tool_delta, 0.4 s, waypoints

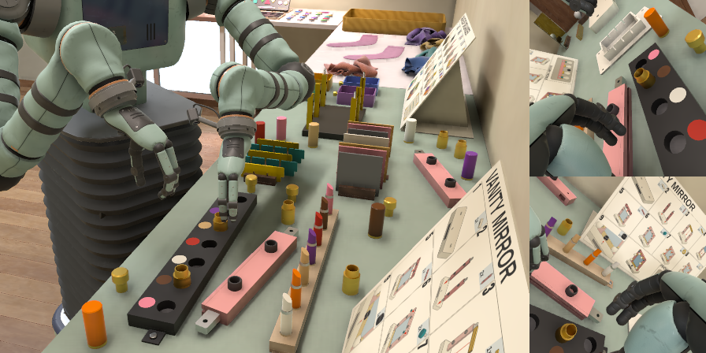R -154 338 673, -1 100 0, 79 1 -61, 40, tips 12 13 105, 21 65 106, 5 65 105. L -53 427 770, 0 100 -1, -3 1 100, 49, tips 12 -8 104, 20 -70 105, 5 -70 106. Base. Camera 513, 1 43 90, 100 -1 0

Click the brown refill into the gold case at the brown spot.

R631560525500500492501t500499500i500500500m500500500 L417622484499500503501t500501500i500500500m500500500 B500500500
